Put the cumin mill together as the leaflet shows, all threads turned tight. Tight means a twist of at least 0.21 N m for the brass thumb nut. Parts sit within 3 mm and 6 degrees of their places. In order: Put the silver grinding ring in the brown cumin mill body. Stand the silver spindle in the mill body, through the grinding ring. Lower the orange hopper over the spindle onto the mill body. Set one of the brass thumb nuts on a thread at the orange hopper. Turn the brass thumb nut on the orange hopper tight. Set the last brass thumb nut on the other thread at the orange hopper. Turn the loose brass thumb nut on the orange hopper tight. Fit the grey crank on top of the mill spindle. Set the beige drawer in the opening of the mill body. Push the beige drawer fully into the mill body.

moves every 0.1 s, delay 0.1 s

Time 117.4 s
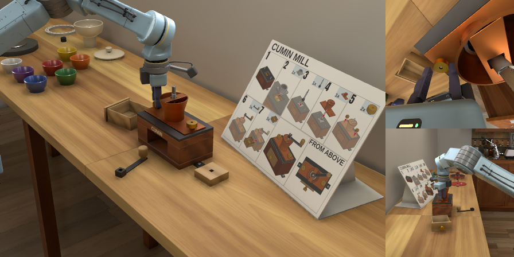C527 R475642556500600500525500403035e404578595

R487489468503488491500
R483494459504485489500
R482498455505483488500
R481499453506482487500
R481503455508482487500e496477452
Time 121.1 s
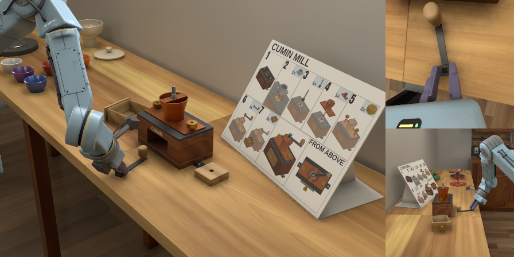C527 R458667513530582548585500447020e411569539

R500478500500504500500
R501468499500508500500
R501457499501513500500
R501450499501518500500
R501445499500522500500e473471527
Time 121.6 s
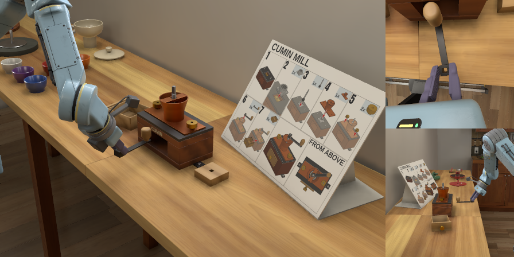C527 R458650512538582543575500434020e404560543

R502445499500523500500e472474530
R504448501500524500500
R506452504500525499500
R511461513500525499500
R517473523500525500500
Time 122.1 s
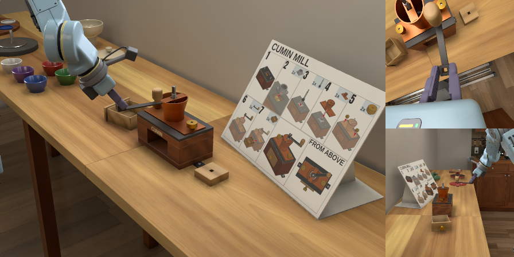C527 R460621514553582522538500407020e389546559

R524486533500526501500
R528495541500525500500
R530501544500525499500e509533563
R529503544500524499500e511542562
R526505540500522500500
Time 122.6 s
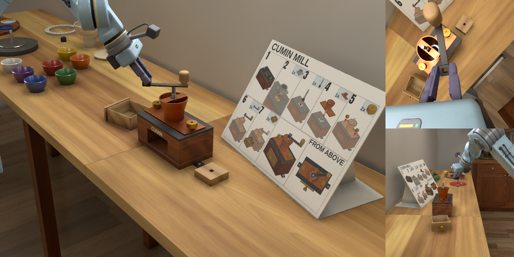C527 R474616534557582494490500400020e386554588

R521506533500519500500
R516506524501514500500
R510505515500508500500
R504502506500504499500
hold
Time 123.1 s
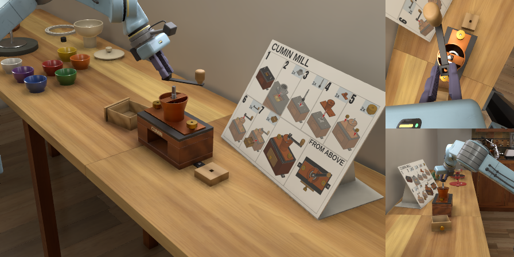C527 R482618548553582479464500407020e390573608

hold
hold
hold
R503501496500502500500
R507502491500503500500
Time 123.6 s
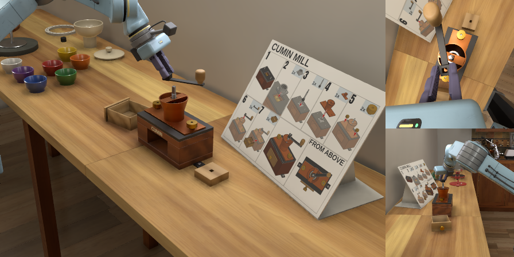C527 R483618548553582479463500407020e390574608

R509503489501503500500
R507503490501503500500
R505503494500503500500
R503504498
R501504498
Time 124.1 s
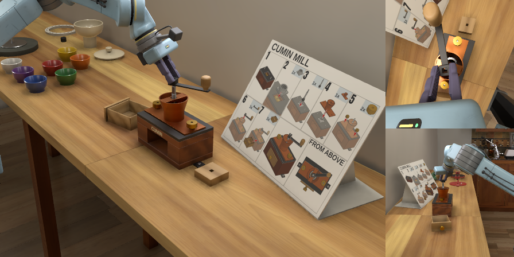C527 R486620544552582477458501409020e395577606

R500504499
R500505500
R500506501
hold
hold
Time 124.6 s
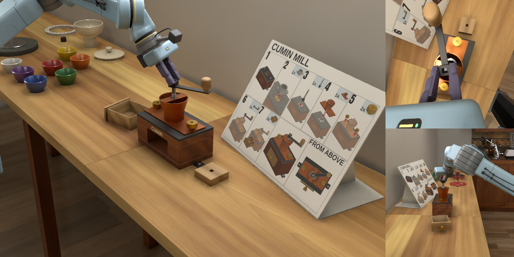C527 R486621543553582477458501409020e396577606

R500502500
R499497502
R493493510
R487491517
R490494514
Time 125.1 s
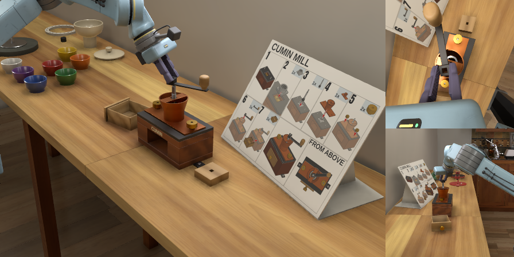C527 R484619546552582477458501409020e394577607

hold
hold
hold
hold
R503501496500503500500
R506502491500505499500
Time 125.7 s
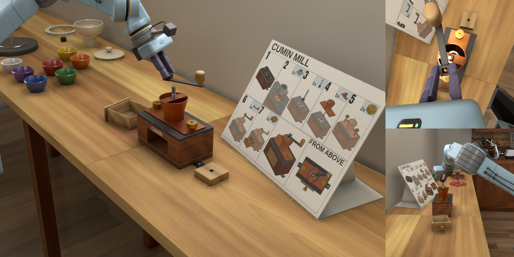C527 R483619548552582477458501409020e391576609

R508503489500506499500
R507503490500506500500
R505503493500504500500
R503503496500502499500
R501504499
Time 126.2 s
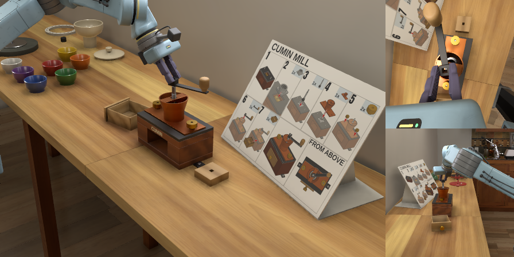C527 R486620543549582472449501414020e396580607

R500505500
R500505500
R500507501
hold
hold
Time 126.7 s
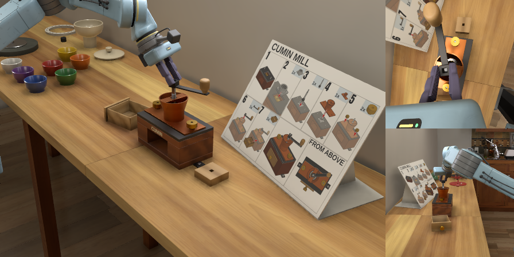C527 R486621543551581472449502414020e396581608

R501507500
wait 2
R500504501
R500502502
R499502502
R499502500
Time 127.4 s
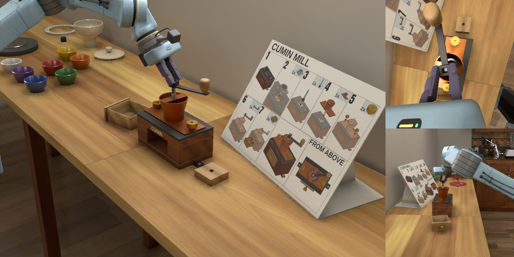C527 R486621544550582472449502414020e396581608

R499502498
R500500497
R501500498
R502500499
R503500500
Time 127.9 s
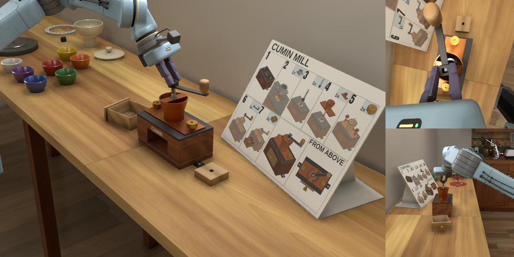C527 R486621543550582472449502414020e397581608

R503501500
R501501501
hold
R500501500
R500501499
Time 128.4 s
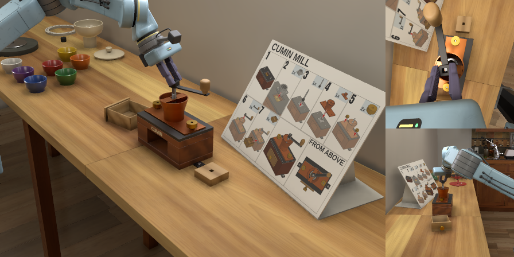C527 R487621544550582472449501414020e397581608

R500503499
R500505499
hold
hold
hold
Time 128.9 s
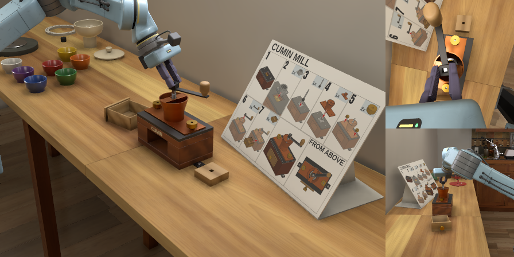C527 R486623544550582472449501414020e397581608

R501504499499491500500
R502508499499483500500
R502508499500484499500
R502506500500489499500
R501503500500494500500
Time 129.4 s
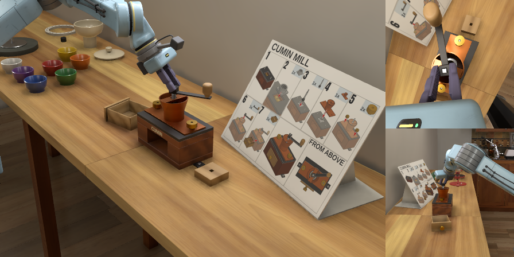C527 R487626544555582482467501406020e396576604

R501501499500499500500
R500502499500504500500
R500503499500507500510
hold
hold
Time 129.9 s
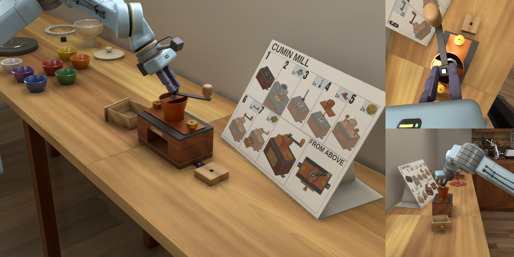C527 R487627543554582480464501407023e396576604

R500500500500501500500
hold
R500500500
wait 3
R499499500
R498497499
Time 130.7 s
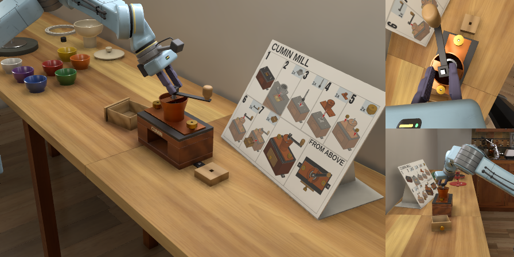C527 R487627543554582480463501407030e396577605

R496492500e497498502
R493486501
R489483505
R484483508500501500500
R480491515500503501500
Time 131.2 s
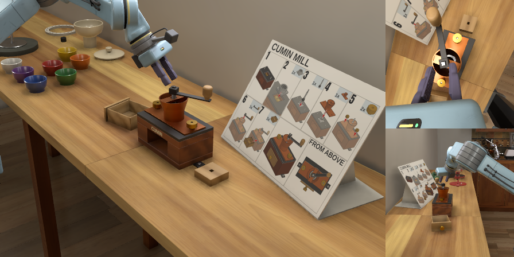C527 R483620544554582480463501407030e393574606

R476502521500504501486
R471515526499506500500
R469524528499507500500
R467529531500507500500
R467529530500506500500
